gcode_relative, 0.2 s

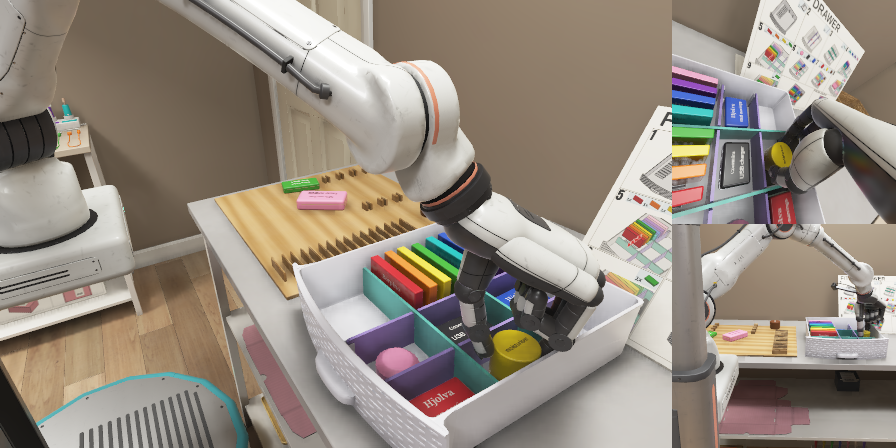R 545 -599 64, -2 -3 -100, 84 -55 0, 27, tips 22 34 176, 22 100 178, 9 64 89, -14 61 80, -31 60 72. Base. Camera 214 -832 406, 40 80 -45, 88 -47 -5

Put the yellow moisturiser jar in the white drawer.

G91 G1 X0.5 Y0.1 Z-6.7 A0.0 B0.0 C0.0 S11.0
